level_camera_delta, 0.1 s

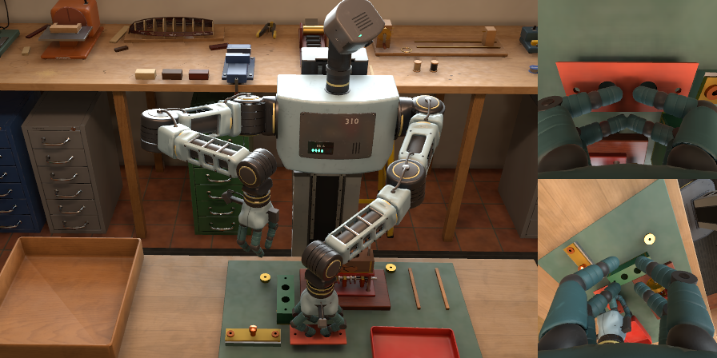R -28 982 1093, 0 100 -1, 50 1 87, 18, tips 19 -17 131, 19 17 131, -19 16 131, -19 -16 131. L 111 1135 968, 0 100 -1, -100 0 0, 9, tips 19 13 109, 19 -12 108, -19 -7 108, -19 6 108. Base. Camera 2026, 0 59 81, 100 0 0

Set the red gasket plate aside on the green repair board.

R500500500500500500501t500500500i500500500m500501500r500499500 L501496501500500500491t500499499i500502499m500503498r500497498 B500500500
